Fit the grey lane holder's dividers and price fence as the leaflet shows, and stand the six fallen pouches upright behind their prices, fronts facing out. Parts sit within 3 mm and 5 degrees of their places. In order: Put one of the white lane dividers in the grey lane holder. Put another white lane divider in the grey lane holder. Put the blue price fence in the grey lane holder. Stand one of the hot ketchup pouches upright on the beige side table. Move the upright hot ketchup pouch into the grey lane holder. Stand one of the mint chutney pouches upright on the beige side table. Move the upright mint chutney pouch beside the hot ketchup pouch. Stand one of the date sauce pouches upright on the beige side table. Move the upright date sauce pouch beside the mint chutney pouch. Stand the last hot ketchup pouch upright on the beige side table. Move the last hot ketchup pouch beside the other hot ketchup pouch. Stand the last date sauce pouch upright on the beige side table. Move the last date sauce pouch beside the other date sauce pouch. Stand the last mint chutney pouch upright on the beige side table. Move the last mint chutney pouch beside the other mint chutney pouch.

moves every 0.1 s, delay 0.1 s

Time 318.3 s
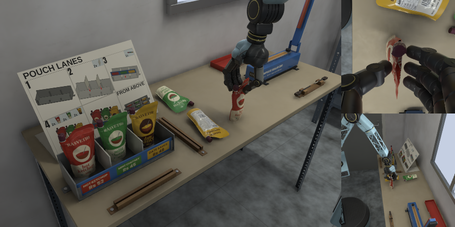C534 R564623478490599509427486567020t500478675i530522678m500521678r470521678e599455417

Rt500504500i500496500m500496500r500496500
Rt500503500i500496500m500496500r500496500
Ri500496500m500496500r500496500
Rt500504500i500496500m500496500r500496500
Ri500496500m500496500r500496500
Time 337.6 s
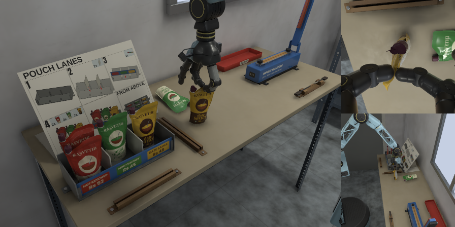C534 R527620473504600495448507585001t500481660i530595676m500505657r470598676e576465419

R489492519495500497500
R490496516497500498500
R493502510
R497507505m500490496
R500510501500500500500
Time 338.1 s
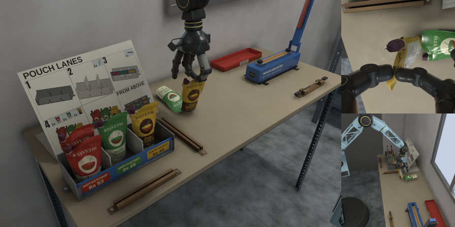C534 R523618481508599489448514584000t500482660i530594676m500505657r470598676e573471424

R500509500
R500504500
Rt500512493m500490496
R500499500
Rm500489494
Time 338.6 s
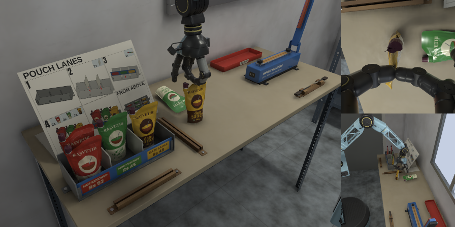C534 R523621481508599489448514584000t500486657i530594676m500505659r470598676e573472425

Rt500508495
Rm500488493
Rt500509495
R500501500
Rt500506496i500505498m500492495r500504498
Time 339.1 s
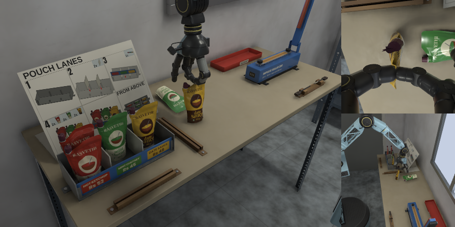C534 R522621481508599489448514584000t500486658i530594676m500504659r470598676e573472425

R500500500t500498499i500516491m500504499r500514492
Rt500491502i500526484m500514501r500524484
Rt500490500i500521486m500517501r500521485
Rt500490501i500514490m500515502r500515488
Rt500495500i500508493m500507501
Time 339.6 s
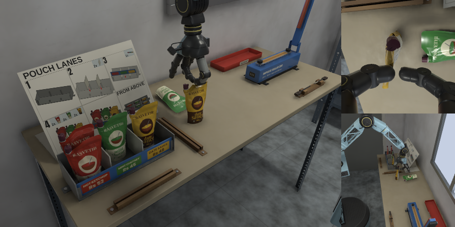C534 R522622481508599489448514584014t500480658i530618662m500517660r470620661e573472425

Rt500498500
hold
Ri500502499
hold
R500497500t500497500m500503500
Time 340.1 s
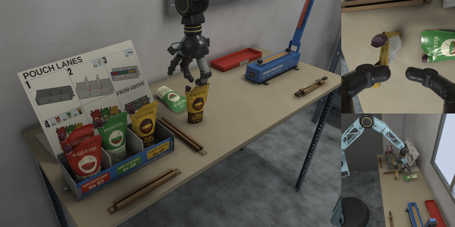C534 R522622481508599489448514584022t500476658i530625656m500522660r470624657e573472425

R500492500t500499500m500501500
R500486500t500496500m500503500
R500482500t500494500m500506500
R500481499t500490501m500509500
R500482499
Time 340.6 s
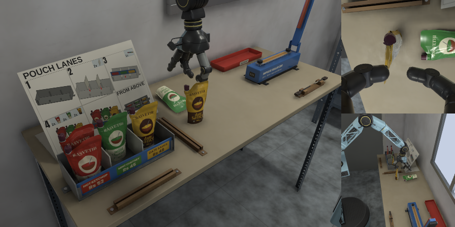C534 R522615481508599489448514584031t500472658i530625657m500526660r470624657e575469423

R500487500
Rt500498500
hold
hold
hold
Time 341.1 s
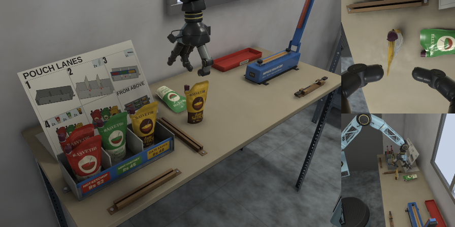C534 R522611481508599489448514584043t500465658i530625657m500532660r470624657e576467421

Rt500498502i500499501m500502502r500499501
Rt500492509i500491507m500513510r500492507
Rt500468519i500481514m500534518r500480514
Rt500452518i500472518m500549516r500475517
Rt500453509i500474514m500544507r500477513
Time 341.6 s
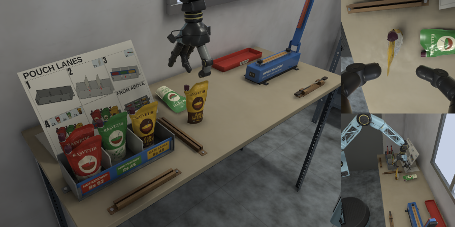C534 R522611481508599489448514584082t500449672i530613666m500554675r470612667e576468421

Ri500482509r500483509
Rt500485497
Rt500494498m500503499
hold
R501499498501501501500t500502499i500497500m500497500r500496500
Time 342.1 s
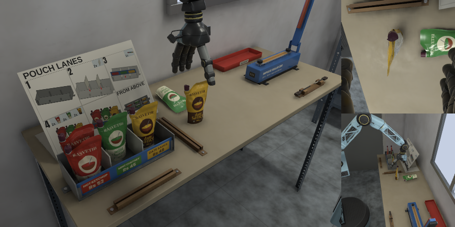C534 R522611481508599489448514584152t500408676i530591678m500590678r470591678e576468421

R501499495505502503500t500506500i500493500m500493500r500493500
R503499490509504505500t500509500i500491500m500490500r500490500
R503499486513505507500t500510500i500490500m500489500r500490500
R504500485514506508500t500509500i500490500m500489500r500489500
R503500488512505507500t500508500i500489500m500489500r500490500
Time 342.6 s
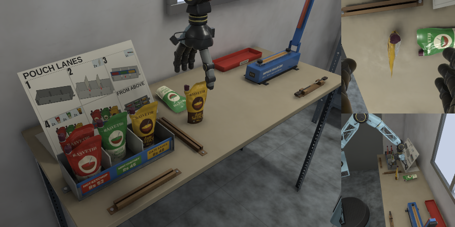C534 R523611477499600503453497588136t500418677i530579679m500578678r470579679e579459411

R502500493508503504500t500507499i500490499m500489499r500490499
Rt500506499i500490499m500489500r500490499
R500500499t500506499i500489499m500489500r500489499
Rt500507499i500489500m500489500r500489500
Rt500509500i500489500m500489500r500489500
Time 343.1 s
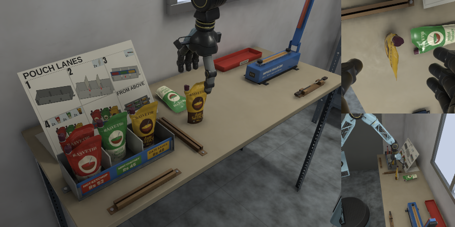C534 R524611475494599513457486589112t500427676i530564678m500563678r470564678e579456407

R500500500t500510500i500489500m500488500r500489500
Rt500510500i500488500m500488500r500489500
Rt500510500i500488500m500488500r500488500
Rt500510500i500488500m500488500r500488500
Rt500510500i500488500m500488500r500488500
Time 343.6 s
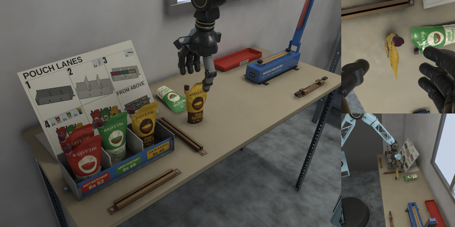C534 R524611474495599512457486589080t500441676i530546678m500544678r470546678e579456407

Rt500510500i500489500m500495500r500489500
Rt500511500i500495500m500495500r500495500
Rt500511500i500496500r500496500
Rt500512500
Rt500501500i500499500m500499500r500499500
